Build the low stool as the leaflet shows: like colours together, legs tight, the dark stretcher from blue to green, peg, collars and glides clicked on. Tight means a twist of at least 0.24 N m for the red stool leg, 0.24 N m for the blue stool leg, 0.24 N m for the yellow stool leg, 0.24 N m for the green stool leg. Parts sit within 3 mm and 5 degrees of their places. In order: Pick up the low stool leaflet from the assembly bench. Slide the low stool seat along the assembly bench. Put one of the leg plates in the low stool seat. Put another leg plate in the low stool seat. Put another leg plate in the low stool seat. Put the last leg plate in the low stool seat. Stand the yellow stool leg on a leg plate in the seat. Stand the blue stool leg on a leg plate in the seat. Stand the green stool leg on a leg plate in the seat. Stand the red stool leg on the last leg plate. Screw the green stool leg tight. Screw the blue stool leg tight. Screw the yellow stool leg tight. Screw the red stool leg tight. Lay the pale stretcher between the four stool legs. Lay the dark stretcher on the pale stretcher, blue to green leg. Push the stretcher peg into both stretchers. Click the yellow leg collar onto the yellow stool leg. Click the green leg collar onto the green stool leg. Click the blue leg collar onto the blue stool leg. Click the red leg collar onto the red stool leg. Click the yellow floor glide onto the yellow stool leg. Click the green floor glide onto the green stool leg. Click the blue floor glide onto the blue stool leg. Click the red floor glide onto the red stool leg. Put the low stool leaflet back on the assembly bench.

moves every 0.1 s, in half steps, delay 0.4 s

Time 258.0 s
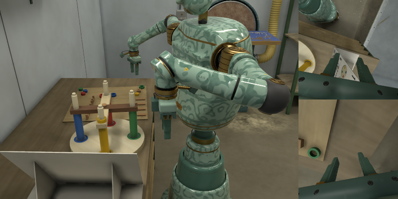C527 R478676695500600501445499583050e540586680 L515622429500600499503499400044e583583409

B500503500
B499512500
B497524500
B496534500
B496539500
B496541500
B496538500
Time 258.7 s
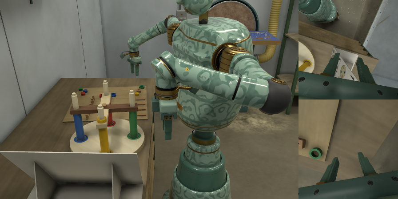C527 R479677693500600500445500583050e541586677 L516622427501600499503499400044e584583407

B497531500
B498520500
B499509500
hold
hold
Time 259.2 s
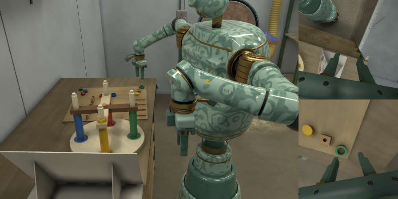C527 R488676673500600501445499583050e550586659 L526623407500600500503500400044e593583389

hold
R503496497
hold
hold
hold
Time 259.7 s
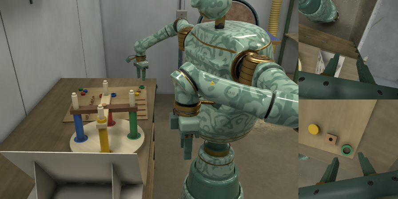C527 R490676670500600501445499583050e552586654 L527622404500600499503499400044e595583384

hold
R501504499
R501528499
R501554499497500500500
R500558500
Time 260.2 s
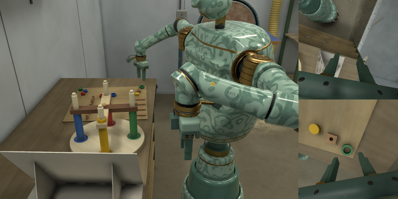C527 R490676670500600501445499583050e552586654 L528622404500600499503499400044e595583384

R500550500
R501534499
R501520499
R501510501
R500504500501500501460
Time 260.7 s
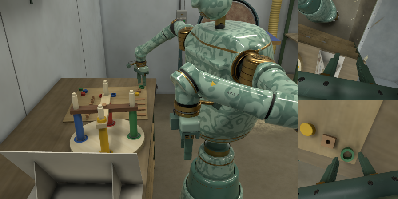C527 R490687670500600499445501583050e547588654 L527622404500600499503499400044e595583384

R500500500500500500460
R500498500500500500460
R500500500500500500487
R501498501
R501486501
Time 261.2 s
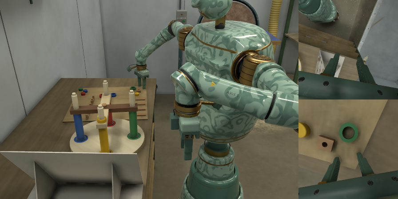C527 R490691670500600500445500583029e544590654 L528622404500600499503499400044e595583384

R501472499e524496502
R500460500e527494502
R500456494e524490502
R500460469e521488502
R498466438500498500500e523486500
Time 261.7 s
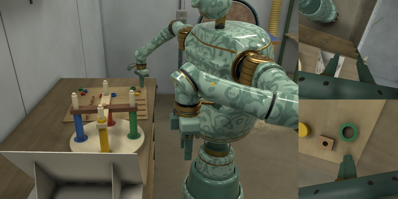C527 R490690670500600500445500583000e545589654 L528622404500600499503499400044e595583384

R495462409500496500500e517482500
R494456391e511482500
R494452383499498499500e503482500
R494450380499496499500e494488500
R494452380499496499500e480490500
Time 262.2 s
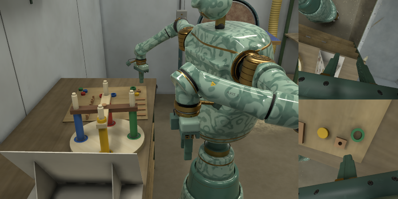C527 R490678660500600500444500583000e552586654 L528623404500600499503499400044e595583384

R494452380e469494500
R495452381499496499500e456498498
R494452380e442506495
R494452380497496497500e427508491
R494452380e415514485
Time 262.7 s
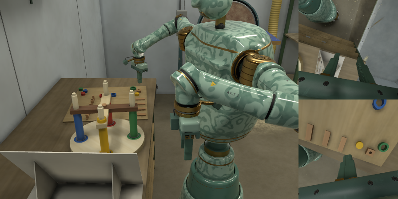C527 R488665629499600501442499581000e551582654 L528622404500600499503499400044e595583384

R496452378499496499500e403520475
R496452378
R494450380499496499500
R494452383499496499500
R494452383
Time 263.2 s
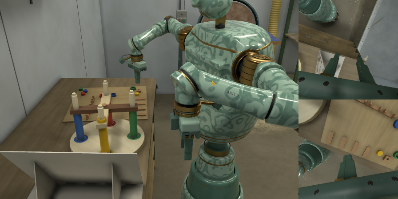C527 R487651596500600500439500579000e535584652 L528622404500600499503499400044e595582384

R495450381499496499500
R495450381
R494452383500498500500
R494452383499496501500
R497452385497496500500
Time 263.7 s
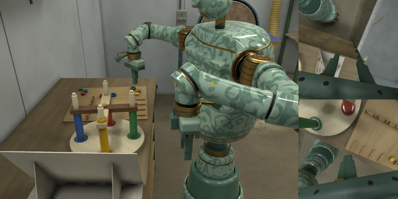C527 R485638563500600500437500577000e503588637 L528622404500600499503499400044e595583384

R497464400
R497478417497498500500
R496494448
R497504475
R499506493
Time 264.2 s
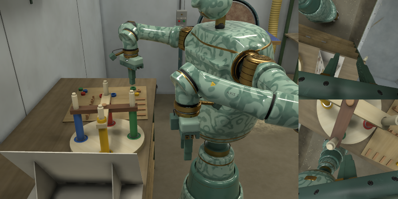C527 R484624531500600501434499575000e480580606 L528623404500600499503499400044e595583384

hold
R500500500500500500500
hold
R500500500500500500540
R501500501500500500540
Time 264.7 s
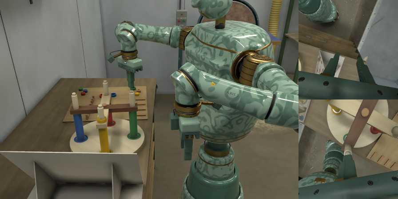C527 R483624521500600500434500575000e476578593 L528622404500600499503499400044e595583384

R501498501500500500536
hold
R500500503
R500498520500502500500
R500494542500504500500
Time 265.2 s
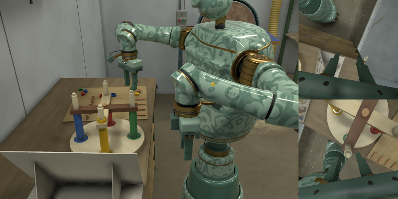C527 R483624521500600500434500575049e476578593 L528623404500600499503499400044e595583384

R496492576500506500500
R496490605500510500500
R496492619500512500500
R496496627500512500500
R495498629501510499500
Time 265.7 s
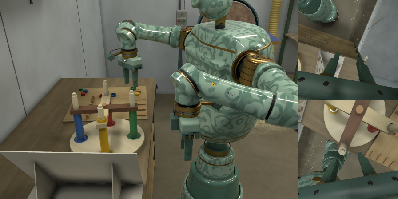C527 R483623527500600500435500576049e477578597 L528623404500600500503500400044e595583384

R495500629501512499500
R495508626503512500500
R496520624503512500500
R495536620503512500500
R495552615503512500500
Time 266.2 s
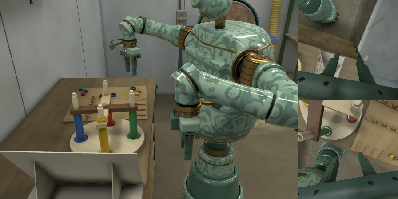C527 R481622557500600499443501582049e494579628 L528623404500600500503500400044e595583384

R495562612503512500500
R495568609501512501500
R496570610501512501500
R496570610501512501500e568512515
R495568609501512501500e552514508
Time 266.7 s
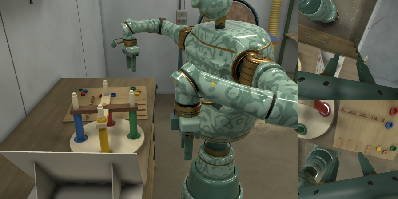C527 R480631593500600499453501589049e522585648 L528622404500600500503500400044e595583384

R493570610501512501500e538512505
R495570612501512501500e531510503
R496570610501512501500e518510502
R498570609501512501500e507512501
R495568609501512501500e496512501
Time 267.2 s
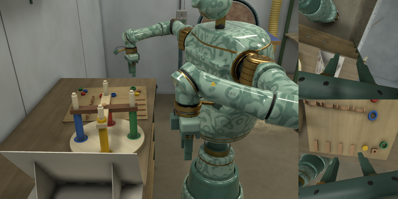C527 R478650622500600499464501593049e542588654 L528623404500600499503499400044e595583384

R495566606501512501500e483510500
R496560596503510500500e475510497 Le500504500
R496546574504508501500
R497528548
R498512524501502501500
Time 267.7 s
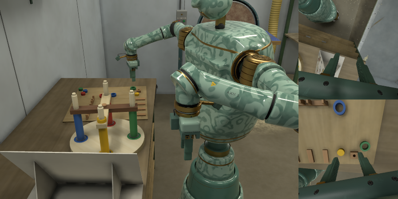C527 R477670652500600499475501597049e546591654 L528622404500600499503499400044e595583384

R499502507
hold
hold
hold
hold
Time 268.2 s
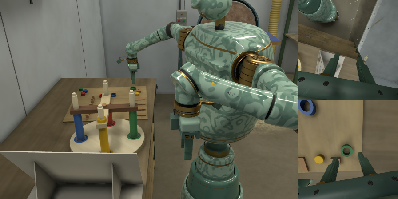C527 R476678666500600500480500598049e540592653 L528622404500600499503499400044e595583384

R499526496
R497548491
R497550494e465494493
R501540499e468490493
R501528501e475492494
R501518501e484496496
Re493498499
